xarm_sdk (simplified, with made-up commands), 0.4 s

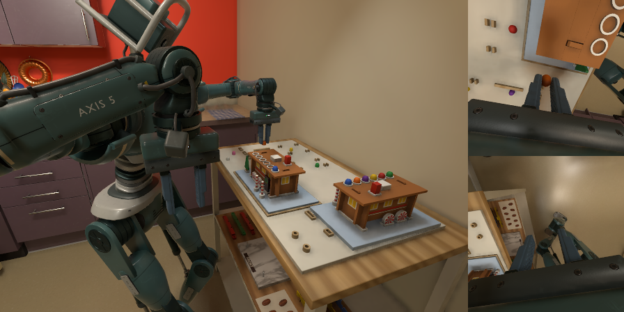R 310 -300 223, 0 0 -100, -76 -65 0, 40. L 349 295 142, 0 0 -100, -82 -57 0, 16. Base. Camera 483 -604 446, -26 89 -38, 96 28 0
right.set_servo_cartesian([310.1, -300.3, 222.6, 179.9, -0.2, -49.8])
right.set_gripper_position(309)
left.set_servo_cartesian([348.9, 294.7, 142.5, -179.7, 0.0, -55.0])
left.set_gripper_position(124)
base.move(0.0, 0.0, 0.0)

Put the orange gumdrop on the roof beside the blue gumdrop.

right.set_servo_cartesian([310.1, -300.5, 222.6, 179.9, -0.1, -49.8])
left.set_servo_cartesian([375.5, 201.5, 168.7, -179.8, -0.1, -55.0])
left.set_gripper_position(103)
